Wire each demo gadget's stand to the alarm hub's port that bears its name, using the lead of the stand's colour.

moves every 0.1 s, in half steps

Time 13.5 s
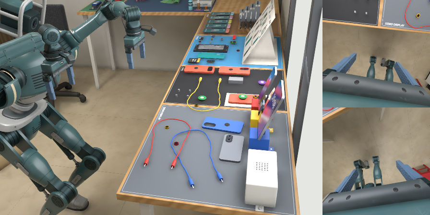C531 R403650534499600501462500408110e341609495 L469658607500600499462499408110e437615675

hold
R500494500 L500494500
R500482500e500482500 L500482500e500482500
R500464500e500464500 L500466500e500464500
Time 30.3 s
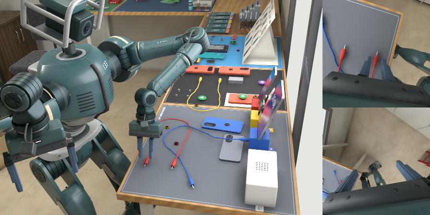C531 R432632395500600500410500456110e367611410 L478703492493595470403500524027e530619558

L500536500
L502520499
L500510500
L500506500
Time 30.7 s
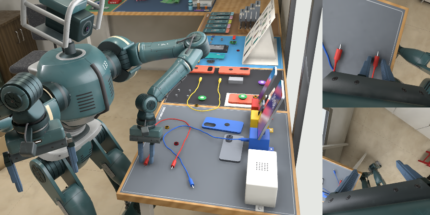C531 R432632395500600500410500456110e367611410 L478707492493595470403500524027e531623557

L500502500
L500500500500500500473
hold
hold
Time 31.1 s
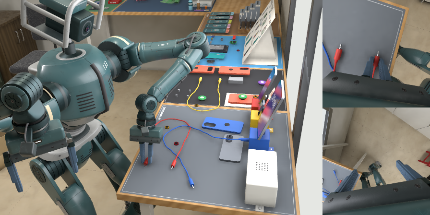C531 R432632395500600500410500456110e367611410 L478707492493595470403500524013e531624557

hold
hold
hold
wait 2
L503492501
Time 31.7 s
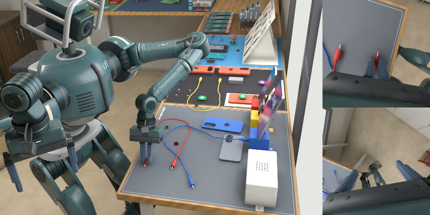C531 R432632395500600500410500456110e367611410 L478707492493595470403500524011e531624557

L505478502500498500500
L515458504500492500500
L528438506500486500500
L542420508500480500500
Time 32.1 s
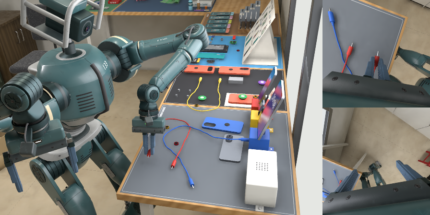C531 R432632394500600500410500456110e367611410 L482696494495595469401500516011e531618563

L554410513502474499500e491448567
L561406514502470499500e487450572
L563404513500470500500e483458569
L563406518502470499500
